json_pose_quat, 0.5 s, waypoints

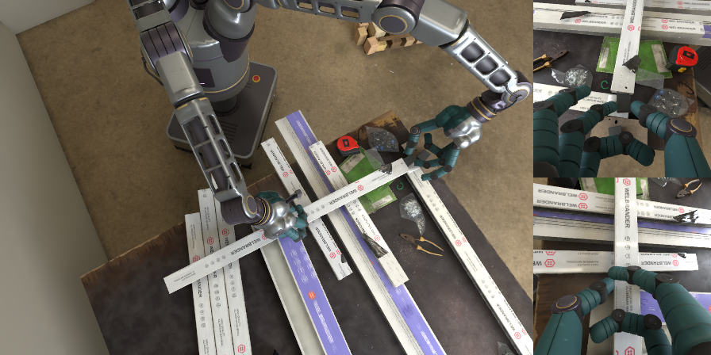R 643 556 77, -18 47 -87, 72 66 20, 52, tips 0 -31 234, 37 -13 213, 0 50 235, -37 -35 156. L 295 945 89, 45 -35 -82, -63 -77 -2, 28, tips 0 33 232, 37 -78 235, 0 -23 235, -37 35 156. Camera 809 497 1175, -25 -7 -97, -27 96 0
{"right": {"position": [0.643, 0.556, 0.077], "rotation": [0.180, -0.368, -0.893, -0.186], "gripper": 0.052, "thumb": [0.000, -0.031, 0.234], "index": [0.037, -0.013, 0.213], "middle": [0.000, 0.050, 0.235], "ring": [-0.037, -0.035, 0.156]}, "left": {"position": [0.295, 0.945, 0.089], "rotation": [0.093, 0.897, -0.324, 0.285], "gripper": 0.028, "thumb": [0.000, 0.033, 0.232], "index": [0.037, -0.078, 0.235], "middle": [0.000, -0.023, 0.235], "ring": [-0.037, 0.035, 0.156]}}

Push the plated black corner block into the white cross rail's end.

{"right": {"position": [0.646, 0.553, 0.065], "rotation": [0.176, -0.365, -0.894, -0.193], "gripper": 0.038, "thumb": [0.000, -0.027, 0.234], "middle": [0.000, 0.036, 0.232]}, "left": {"position": [0.294, 0.942, 0.093], "rotation": [0.099, 0.893, -0.326, 0.294], "gripper": 0.013, "thumb": [0.000, 0.029, 0.231], "middle": [0.000, -0.016, 0.233]}}
